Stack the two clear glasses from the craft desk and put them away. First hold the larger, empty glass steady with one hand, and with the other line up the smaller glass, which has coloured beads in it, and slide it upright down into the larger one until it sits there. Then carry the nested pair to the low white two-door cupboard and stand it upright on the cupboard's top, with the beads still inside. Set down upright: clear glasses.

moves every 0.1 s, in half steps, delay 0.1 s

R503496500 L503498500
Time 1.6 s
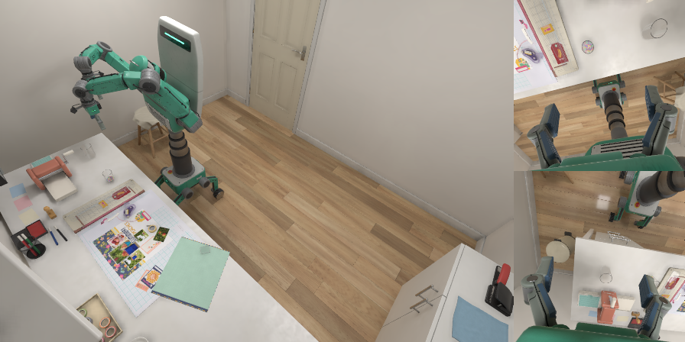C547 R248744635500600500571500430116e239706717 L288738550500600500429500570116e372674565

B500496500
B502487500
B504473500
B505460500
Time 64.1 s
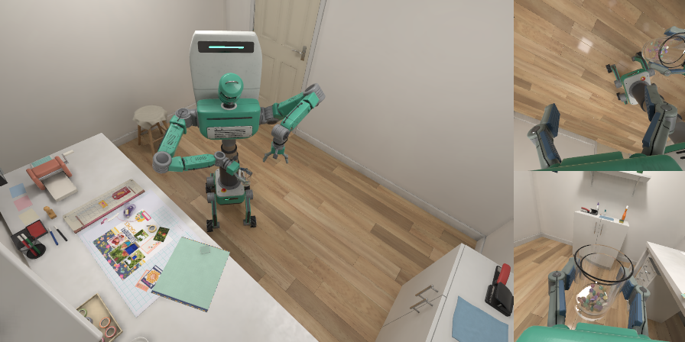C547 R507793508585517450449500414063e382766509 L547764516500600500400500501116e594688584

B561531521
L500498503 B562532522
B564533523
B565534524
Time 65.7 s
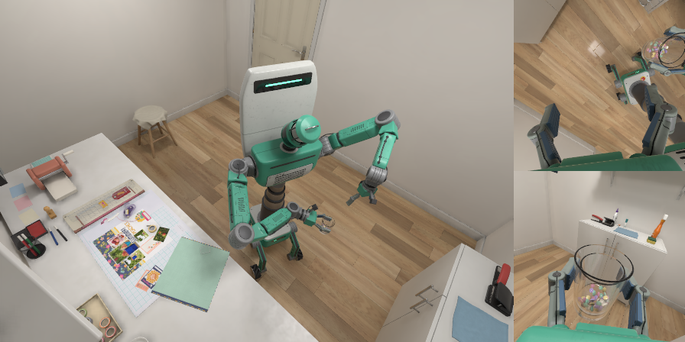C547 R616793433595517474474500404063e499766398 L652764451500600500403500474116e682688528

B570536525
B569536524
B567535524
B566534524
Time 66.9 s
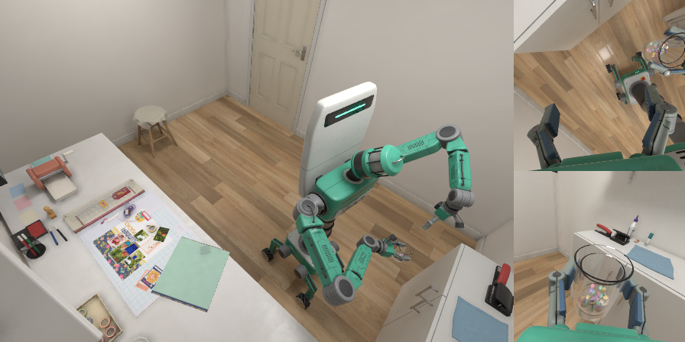C547 R708793398598517493493500400063e600766340 L740764423500600500410500456116e754688504

B549525517
B546524516
B543522515
B540520515
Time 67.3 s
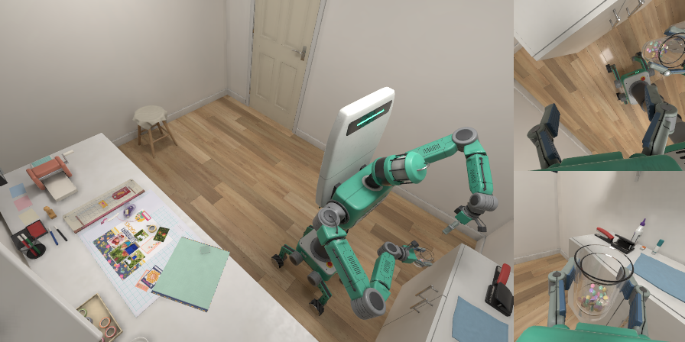C547 R735793391598517499499500400063e627766328 L765764418500600500413500451116e773688500

B538519514
B535518512
B531516511
B528514510
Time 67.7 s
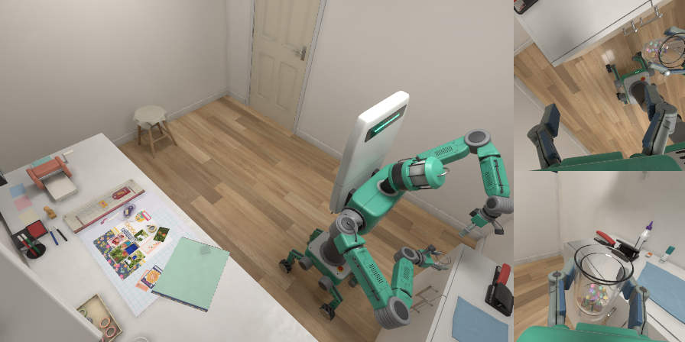C547 R751793388598517502502500400063e648766320 L781764415500600500415500448116e787688497

B525512509
B522511507
B518509506
B515508505
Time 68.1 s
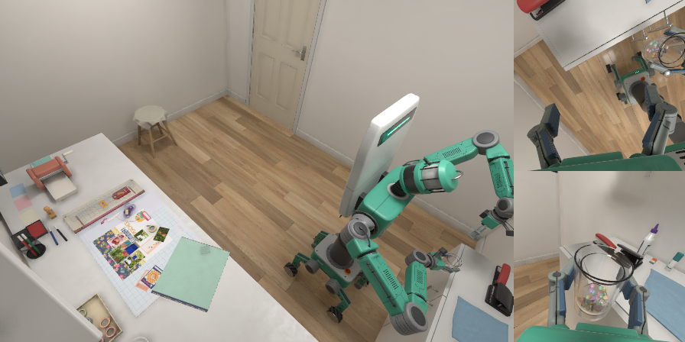C547 R765793385598517505505500400063e663766316 L794764414500600500416500446116e797688496

B511506504
B507504503
B504502502
hold
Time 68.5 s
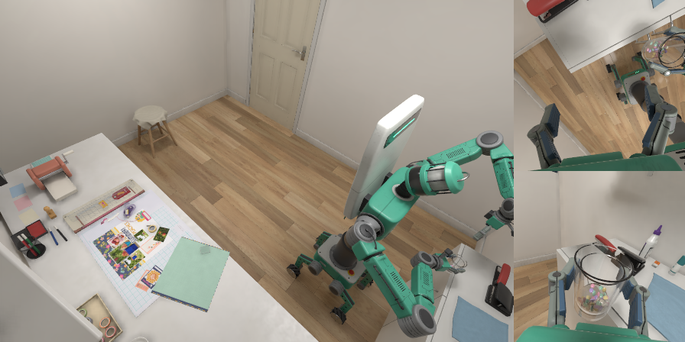C547 R771793385598517506506500400063e670766314 L799764414500600500417500445116e802688496

hold
hold
hold
hold
R519500482
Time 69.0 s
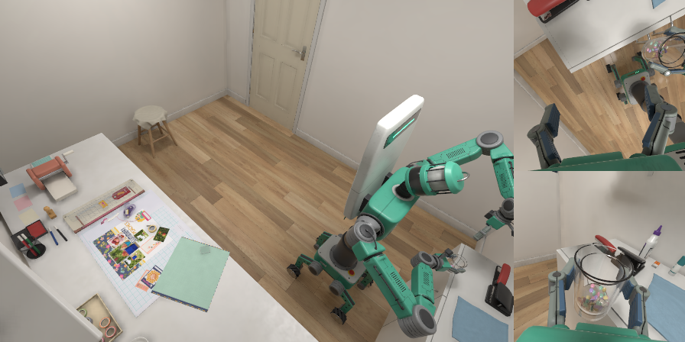C547 R771793385598517506506500400063e670766313 L799764414500600500417500445116e802687496

R543502464
R563506447
R570508441
R572510439
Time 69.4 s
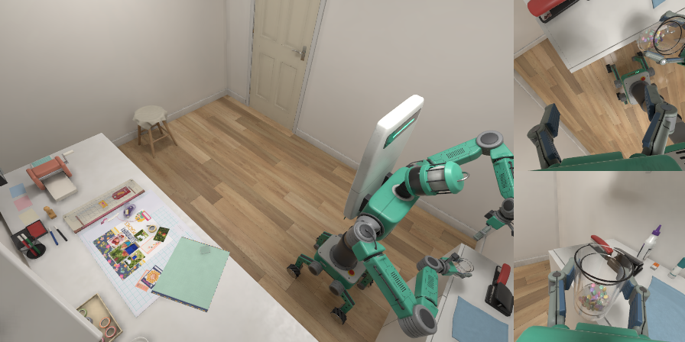C547 R779794378598517506506500400063e671765313 L799764414500600500417500445116e802688496

R568516441
R554528453
R537538466
R516544485
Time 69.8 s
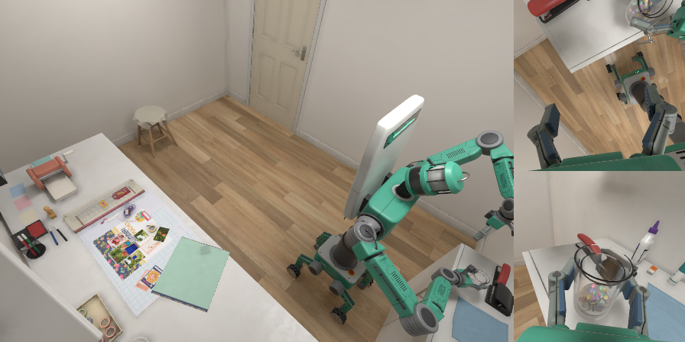C547 R793799367598517506506500400063e673767315 L799764414500600500417500445116e802688496

R502542496
R496532501
R496520501
R497514500
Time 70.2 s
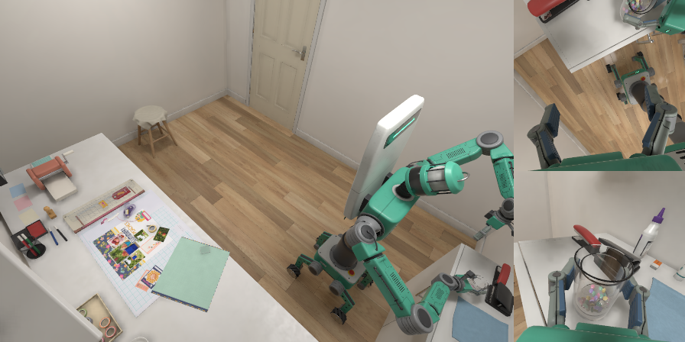C547 R796808365598517506506500400063e674775317 L799764414500600500417500445116e802688496

R497512500
R497506500
hold
hold
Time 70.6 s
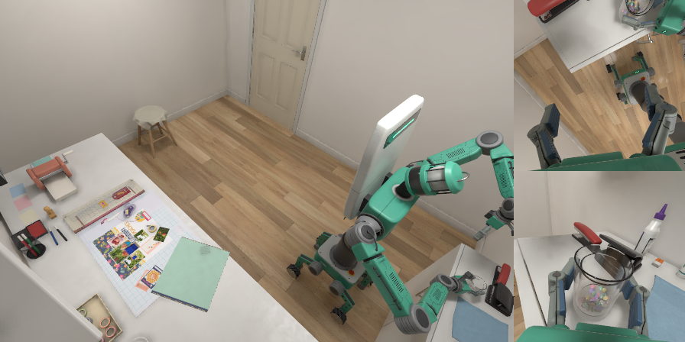C547 R796810365598517506506500400063e674777318 L799764414500600500417500445116e802688496

hold
hold
R497506500500500500527
hold
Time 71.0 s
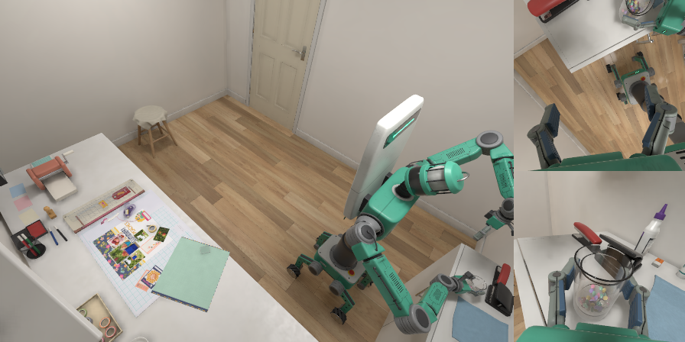C547 R796810365598517506506500400063e674777318 L799764414500600500417500445116e802688496

hold
hold
hold
hold
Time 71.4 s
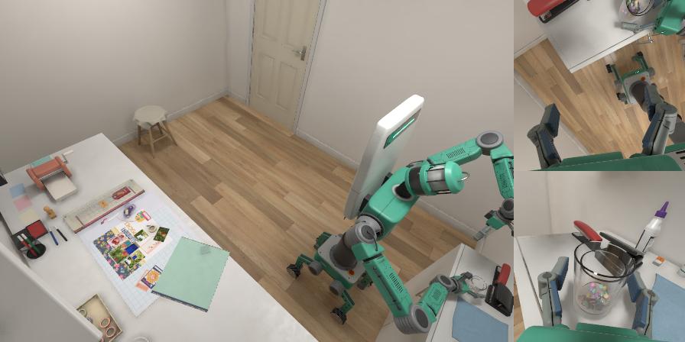C547 R796811365598517506506500400091e673778318 L799764414500600500417500445116e802688496

R484492501500500500504
R460484498
R434470496500500500508
R414458495
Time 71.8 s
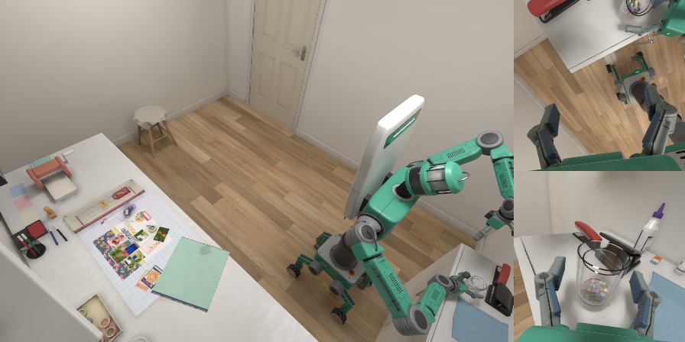C547 R791809364598517506506500400099e671777316 L799764414500600500417500445116e802688496

R408446495500500500509
R411438495
R421434497500500500505
R435444497
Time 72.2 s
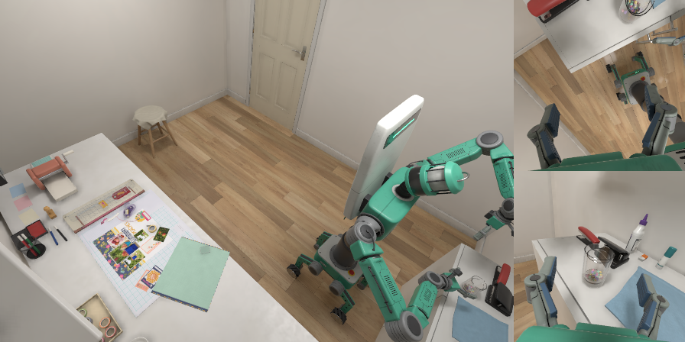C547 R773798363598517506506500400114e657769309 L799764414500600500417500445116e802688496

R452458498
R475478499
hold
hold
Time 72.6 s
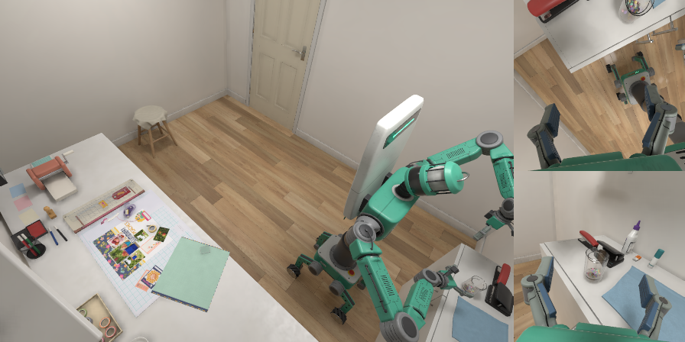C547 R765792363598518506506500400116e649763306 L799764414500600500417500445116e802688496

hold
hold
hold
hold
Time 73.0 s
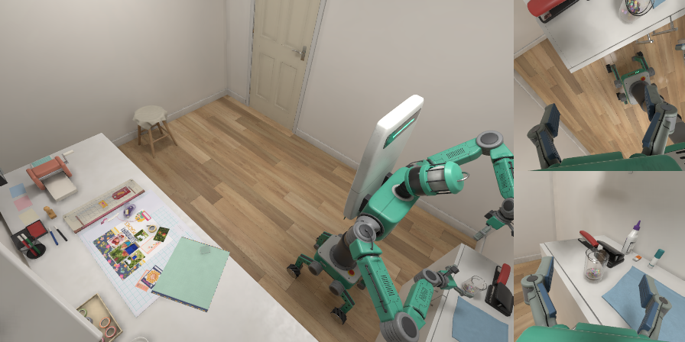C547 R765792363598517506506500400116e649763306 L799764414500600500417500445116e802688496

hold
hold
hold
hold
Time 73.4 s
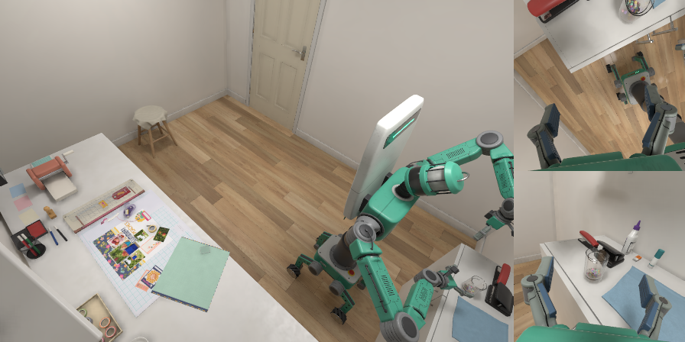C547 R765792363598517506506500400116e649763306 L799764414500600500417500445116e802688496

done
